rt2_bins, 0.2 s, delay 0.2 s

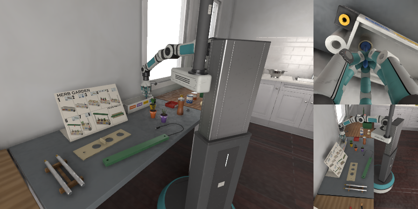R 754 177 94, -3 -2 -100, -4 100 -2, 2, tips 0 -10 146, 8 -3 147, 5 7 147, -6 7 147, -9 -3 147. Base. Camera -663 626 547, 87 -35 -35, -36 -93 4

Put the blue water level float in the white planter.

0 128 128 133 128 128 128 248 128 127 128 129 128 128 128 129 128 127 129 128 127 128 128 128 128 128
